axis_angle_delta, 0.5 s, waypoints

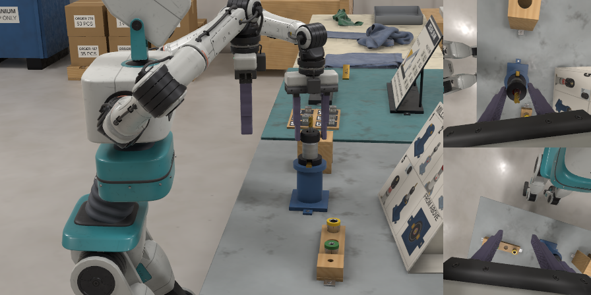R 340 -269 299, 0 0 -100, 0 100 0, 76. L 505 -47 191, 0 0 -100, 100 9 0, 57. Base. Camera 337 -1846 805, -3 94 -34, 100 2 -3

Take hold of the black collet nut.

right position: 0.0 0.0 0.0
left position: 0.0 0.0 0.0; rotation: 0.02 0.15 -0.99 1.1; gripper: 3.9
base: 0.0 0.0 0.0
